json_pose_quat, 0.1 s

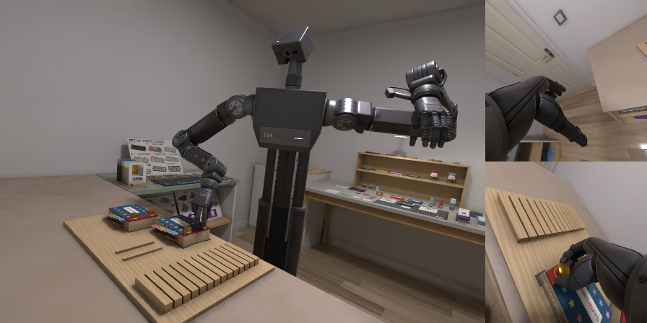R 322 -215 76, -1 0 -100, 100 5 -1, 23, tips 11 24 104, 21 58 105, 5 60 106, -8 36 47, -18 35 42. L 395 361 419, 0 0 -100, -100 0 0, 81, tips 13 10 103, 18 -89 104, 3 -90 105, -11 -90 102, -24 -88 86. Base. Camera 1102 125 400, -95 -27 -12, -29 95 10
{"right": {"position": [0.322, -0.215, 0.076], "rotation": [0.001, -0.690, -0.724, 0.003], "gripper": 0.023, "thumb": [0.011, 0.024, 0.104], "index": [0.021, 0.058, 0.105], "middle": [0.005, 0.060, 0.106], "ring": [-0.008, 0.036, 0.047], "little": [-0.018, 0.035, 0.042]}, "left": {"position": [0.395, 0.361, 0.419], "rotation": [0.001, 0.707, -0.707, 0.000], "gripper": 0.081, "thumb": [0.013, 0.010, 0.103], "index": [0.018, -0.089, 0.104], "middle": [0.003, -0.090, 0.105], "ring": [-0.011, -0.090, 0.102], "little": [-0.024, -0.088, 0.086]}, "base": [0.000, 0.000, 0.000]}

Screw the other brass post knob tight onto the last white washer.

{"right": {"position": [0.322, -0.216, 0.077], "rotation": [0.004, -0.424, -0.905, 0.005], "thumb": [0.011, 0.023, 0.104], "index": [0.021, 0.057, 0.105], "middle": [0.005, 0.059, 0.106], "ring": [-0.009, 0.036, 0.047], "little": [-0.018, 0.035, 0.043]}, "left": {"position": [0.395, 0.360, 0.419], "rotation": [0.000, 0.707, -0.707, -0.001]}}
